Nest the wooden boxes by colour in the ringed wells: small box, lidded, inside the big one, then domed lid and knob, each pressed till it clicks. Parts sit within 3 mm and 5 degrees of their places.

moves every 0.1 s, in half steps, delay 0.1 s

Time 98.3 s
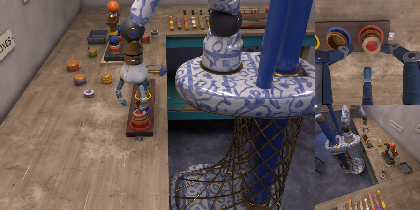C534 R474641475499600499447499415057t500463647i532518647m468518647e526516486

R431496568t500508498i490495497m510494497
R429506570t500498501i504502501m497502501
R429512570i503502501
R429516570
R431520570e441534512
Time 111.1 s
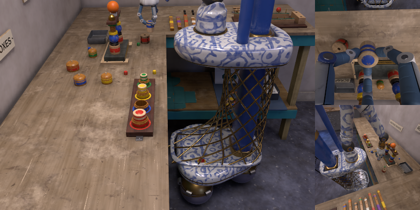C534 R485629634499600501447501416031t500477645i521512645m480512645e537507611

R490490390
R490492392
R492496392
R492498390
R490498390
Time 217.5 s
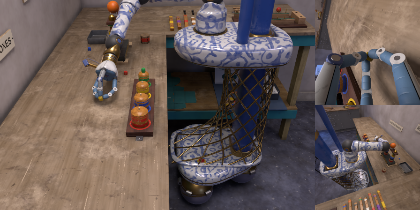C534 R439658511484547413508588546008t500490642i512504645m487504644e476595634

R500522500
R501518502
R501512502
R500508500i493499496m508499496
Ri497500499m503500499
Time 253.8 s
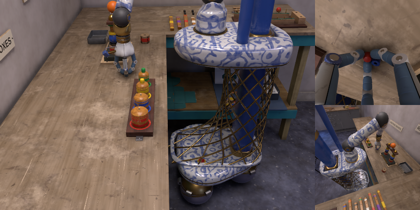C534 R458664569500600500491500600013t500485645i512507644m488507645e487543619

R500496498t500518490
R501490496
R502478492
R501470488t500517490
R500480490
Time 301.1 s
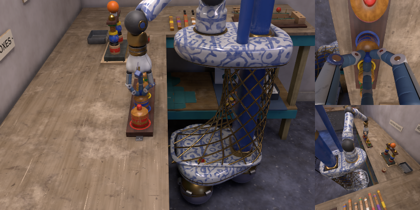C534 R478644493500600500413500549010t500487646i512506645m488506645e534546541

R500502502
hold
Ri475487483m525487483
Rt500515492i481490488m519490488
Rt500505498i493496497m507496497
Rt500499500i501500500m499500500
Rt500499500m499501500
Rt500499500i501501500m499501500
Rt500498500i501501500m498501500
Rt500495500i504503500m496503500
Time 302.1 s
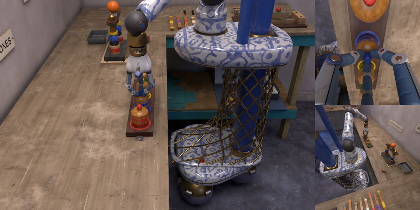C534 R478644494500600500413500549015t500485646i514507646m487507646e534546541

Rt500493500i506504501m495503501
Rt500495500i507505501m496503501
Ri506504501
R500498500i502502500
R500486500i499500500m499501500
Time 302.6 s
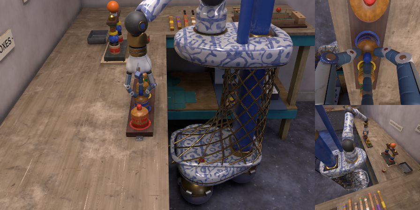C534 R478645494500600500413500549028t500478646i520512646m482510646e534546541

R500476500
R500474502
R498476502
R498484502
hold
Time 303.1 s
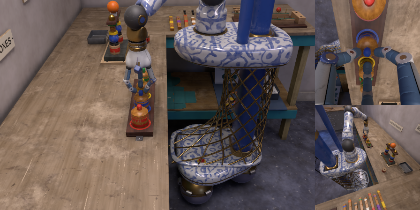C534 R478639494500600500413500549028t500478646i519512646m481511646e534543543

hold
Rt500502500i498499500m502499500
Rt500504500i496498500m504498500
Rt500504500
Rt500504500i496497500m504498500
Rt500504500i496497500m504498500
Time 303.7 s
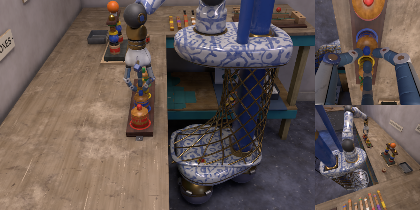C534 R478639494500600500413500549021t500482646i516510646m484509646e534543543

Rt500504500m504498500
Rt500504500i496498500m504498500
Rt500504500i496498500m504497500
Rt500504500i496498500m504497500
Rt500504500i496497500m504497500
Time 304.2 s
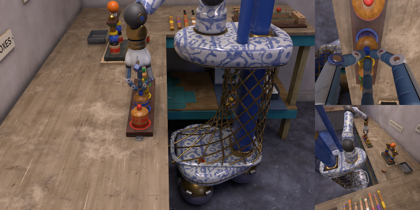C534 R478639494500600500413500549008t500488646i510506647m490506647e534543543

Rt500504500i496497500m505498500
Rt500504500i496497500m505498500
R500500500t500504500i495498500m504498500
R500504500t500502500i498499499m502499499
R500508500t500504498i494497496m506496496
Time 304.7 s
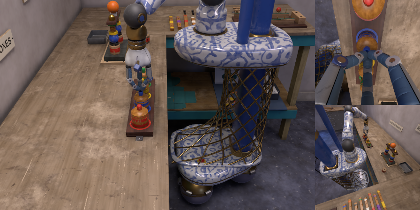C534 R478639494500600500413500549000t500492647i507504648m493504648e534543543

R500512500t500505498i493496496m507496496
R500514500
R500518500t500507497i491495495m509494495
R500524500
hold
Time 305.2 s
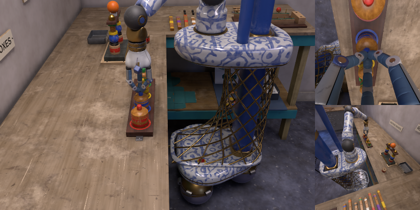C534 R478641494500600499413500548000t500492647i507504647m494504647e534544542

hold
R500522500502500498500
hold
hold
R502504502
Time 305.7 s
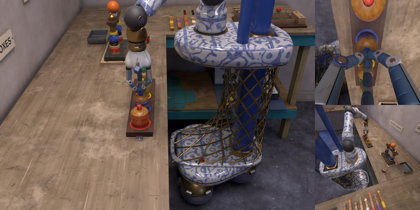C534 R478641494500600499413500548000t500492647i507504647m494504647e534544542

R502490502
R500488500t500502498i496498497m504498497
R500490500t500492499i506503499m494503499
Rt500486500i512507500m487507500
Rt500487500i512507500m487507500
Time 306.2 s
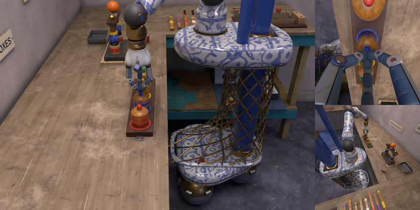C534 R478639494500600500413500548004t500489646i509504646m492504646e534543543

hold
hold
hold
R500502500
R500510500
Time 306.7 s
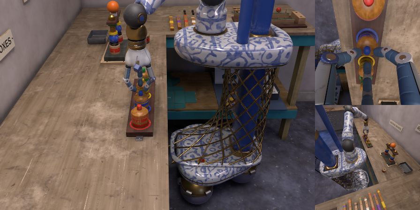C534 R478639494500600500413500548028t500478646i519511646m481511647e534543543

R500518502
R500522502
R500522500
hold
hold
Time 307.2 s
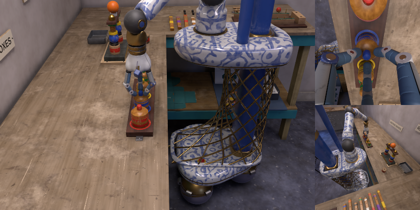C534 R478644494500600500413500548028t500478646i519511646m481511647e533545542

Rt500502500i498499500m503499500
R500500500t500508500i493496500m508496500
Rt500503499i498499499m503499499
Rt500508496i489494495m511494494
Rt500503500i497499500m503498500
Rt500502501
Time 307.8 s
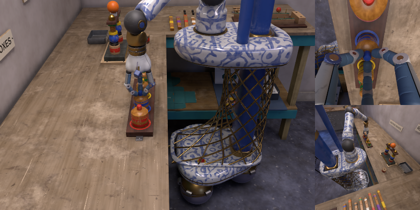C534 R478644494500600500413500548017t500484645i515508645m486508645e533545542

Rt500502499i496498498m504498498
Rt500510493i486491490m514492490
Rt500518489i477487483m523487482
Rt500517490i479488485m521488485
Rm519489486
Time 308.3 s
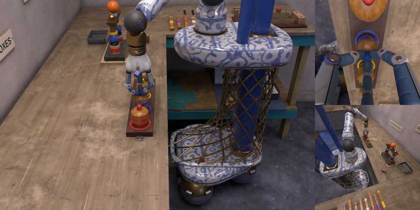C534 R478644494500600500413500548011t500486644i512507644m490506644e533545542

R500490500
R500484500t500516491
R502488502
hold
R500498500
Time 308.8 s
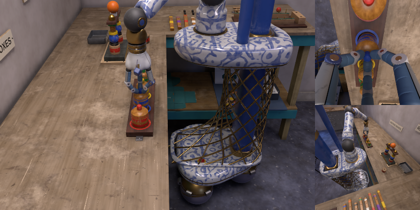C534 R478642494500600500413500549011t500486644i512507644m490506644e534544542

hold
hold
R500510500
R500518498t500512494i484490490m514491491
R500514498t500504498i494496497m505497497
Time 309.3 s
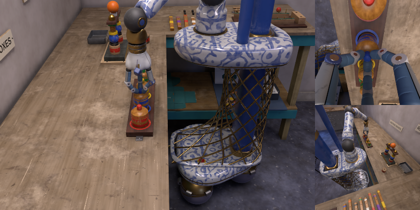C534 R478643494500600500413500548011t500486644i512507644m490506644e534545542

Rt500499500i500501500m499500500
Rt500499500i501501500m499501500
Rt500498500i501501500m499501500
Rt500498500i502501500m499501500
Rt500496500i504502500m497502500
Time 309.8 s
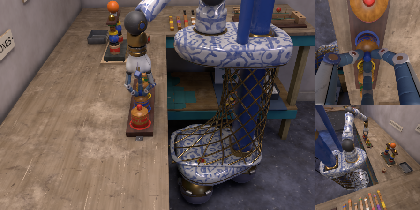C534 R478644493500600500413500548016t500483645i514508645m488507644e533546542

hold
Rt500499500i502501500
Rt500498501i502501501m496502501
R500498500t500496501i504502501m494503501
R505486497t500489502i510506502m489506502
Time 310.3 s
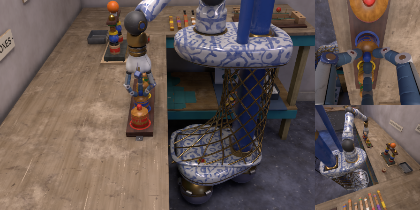C534 R478644493500600500413500548024t500480645i517510645m484510645e533546542

R510468492t500484501i514508501m485508501
R522442484t500486501i513507501m487507501
R532422476e529476506
R537412471
R540410466m498501500
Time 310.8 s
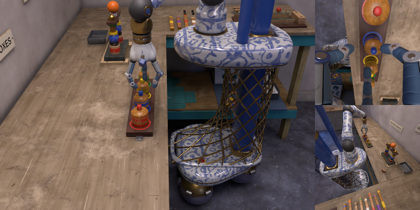C534 R484627488500600500413500548059t500462647i532518647m468518646e539540544

R537416469
R533426472
R525448481
R515468489
R507486495
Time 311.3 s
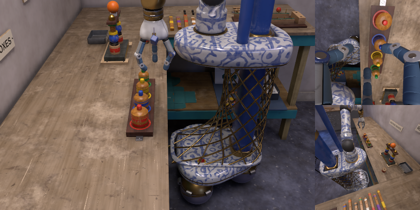C534 R492611482500600500413500549060t500462647i533519647m467519646e542537545

R502496498
hold
hold
hold
hold
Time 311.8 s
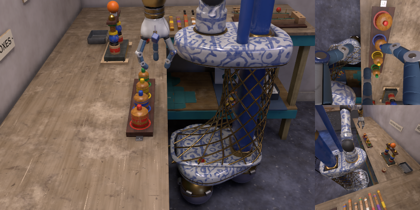C534 R492610481500600500413500549060t500462647i533519647m467519646e542537545

hold
hold
hold
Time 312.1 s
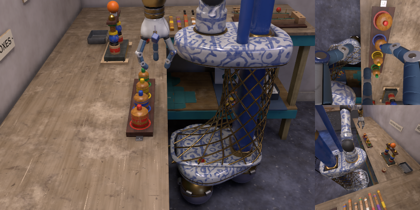C534 R492610481500600500413500549060t500462647i533519647m467519646e542537545

hold
hold
R500498500
done
